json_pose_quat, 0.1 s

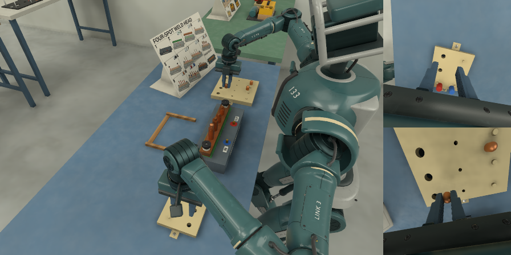R 391 -299 68, 0 0 -100, -100 0 0, 15. L 329 402 121, 0 1 -100, 100 1 0, 35. Base. Camera 184 723 736, 26 -69 -68, -94 -35 -1
{"right": {"position": [0.391, -0.299, 0.068], "rotation": [0.001, 0.707, -0.707, -0.001], "gripper": 0.015}, "left": {"position": [0.329, 0.402, 0.121], "rotation": [0.005, -0.705, -0.709, -0.003], "gripper": 0.035}, "base": [0.000, 0.000, 0.000]}

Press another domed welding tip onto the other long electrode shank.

{"right": {"position": [0.387, -0.267, 0.104], "rotation": [0.002, 0.707, -0.707, -0.001], "gripper": 0.000}}
